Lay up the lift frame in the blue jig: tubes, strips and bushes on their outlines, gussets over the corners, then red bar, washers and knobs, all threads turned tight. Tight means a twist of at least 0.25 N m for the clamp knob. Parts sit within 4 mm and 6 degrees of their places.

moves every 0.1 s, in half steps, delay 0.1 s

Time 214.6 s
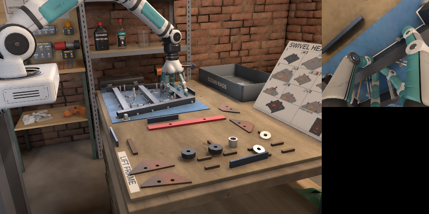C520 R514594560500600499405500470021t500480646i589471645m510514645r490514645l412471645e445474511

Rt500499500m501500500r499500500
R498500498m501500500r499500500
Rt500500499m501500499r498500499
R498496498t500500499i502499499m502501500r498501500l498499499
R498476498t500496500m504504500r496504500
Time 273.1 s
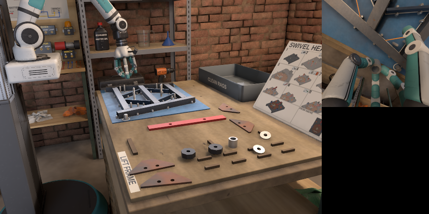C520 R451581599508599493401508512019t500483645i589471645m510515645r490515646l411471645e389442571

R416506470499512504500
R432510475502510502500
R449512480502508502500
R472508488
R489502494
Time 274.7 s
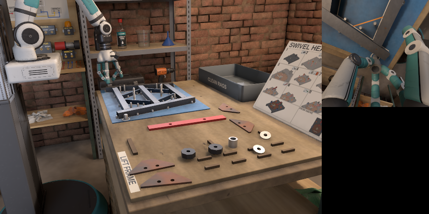C520 R432584592505600493402506521019t500483645i589471645m510515645r490514646l411471645e380438567

R500522498
R500518498
R498516498
R498518498
R498522498
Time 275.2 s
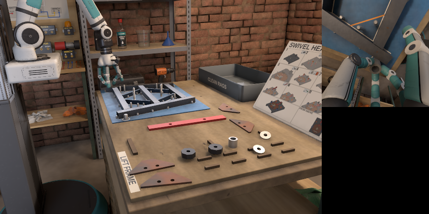C520 R433590592505600492402506521019t500483645i589471645m510515645r490514646l411471645e384440569

R498522498
R498512498
hold
R498500498
hold
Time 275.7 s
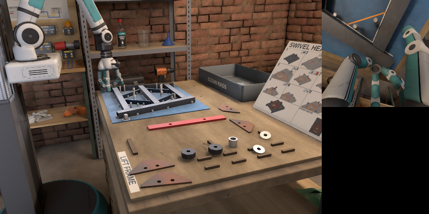C520 R432594592505600493402506521019t500483645i589471645m510514645r490514646l411471645e388442571

Rt500519488m489484489r510483489
Rt500507497m496494497r504494497
Rt500499500m500501500r500501500
hold
Rt500500499m500501499r500501499
Rt500500499m500500499r499500499
R500496498t500498500m502502500r498502500
R500480498t500493500i508497496m505506500r495506500l492498496
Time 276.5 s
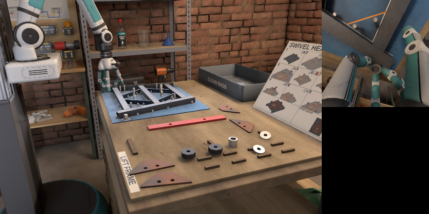C520 R432594592505600492402506521025t500480645i589471645m512517645r488517646l411471645e388442571

R498460498t500491501i513496492m505507501r495507501l487496492
R499444496t500494501i513496492m504505501r496505501l487496492
R498438498i513496491l487496491
R498446498i511496492
R498458498i509497493l493498495
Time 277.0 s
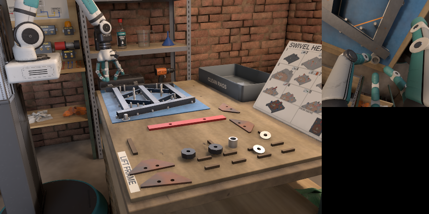C520 R432581592505600493402506521040t500472646i605466636m517523646r484523647l396466636e379438566

R500476498i506498495l495498496
Rl495498496
hold
hold
B500499500
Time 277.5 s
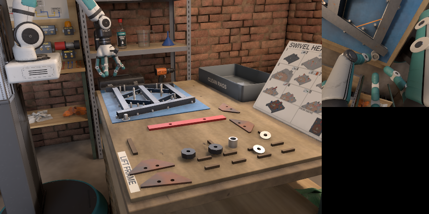C520 R432577592505600493402506521040t500472646i612463630m517523646r484523647l387463629e374437563

B500494500
B500485500
R501498494502502500500 B500475500
B500464500
R499498496 B500455499
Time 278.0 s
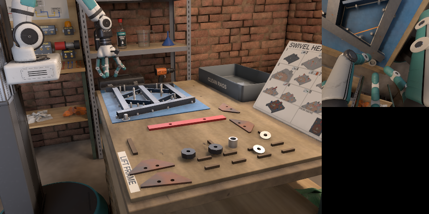C520 R436577583504600493403506522040t500472646i612463630m517523646r483523647l387463629e377436553

B500448499
B500443500
B501438500
B501435499
B500434499
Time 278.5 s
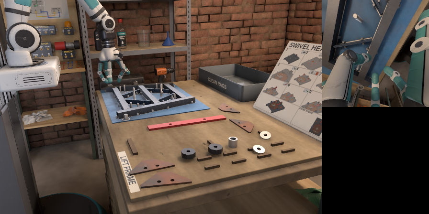C520 R444577555504600493403506522040t500472646i612463630m517523646r483523647l387463629e385436529

B500435500
B500438500
B500443499
B500448499
B500455500
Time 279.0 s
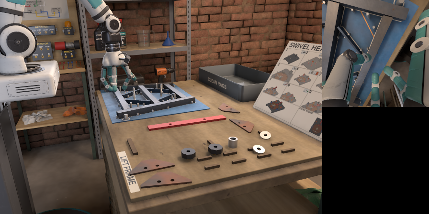C520 R456577519504600493403506522040t500472646i612463630m517523646r483523647l387463629e397436490

B500463500
B500473500
B500484500
B500494500
hold
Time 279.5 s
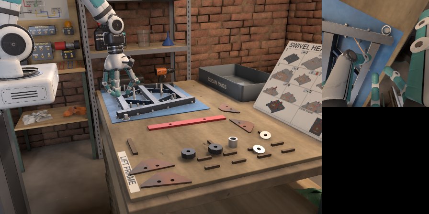C520 R460577506504600493403506522040t500472646i612463630m517523646r483523647l387463629e401436478

hold
hold
hold
hold
R513490484500512500500
